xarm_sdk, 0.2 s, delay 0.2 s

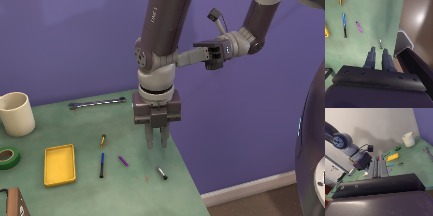R 447 -161 211, 53 85 0, 77 -49 -41, 5. L 419 10 100, 0 0 -100, -82 -57 0, 22. Camera 166 476 614, 36 -70 -62, -89 -46 1
right.set_servo_cartesian([446.7, -161.3, 210.6, -89.8, -65.7, -32.5])
right.set_gripper_position(41)
left.set_servo_cartesian([419.1, 9.9, 100.3, 180.0, 0.2, -55.0])
left.set_gripper_position(195)

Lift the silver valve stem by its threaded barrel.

right.set_servo_cartesian([446.3, -161.2, 210.6, -89.7, -65.7, -32.5])
right.set_gripper_position(0)
left.set_servo_cartesian([407.4, 11.5, 59.6, 180.0, -0.1, -39.6])
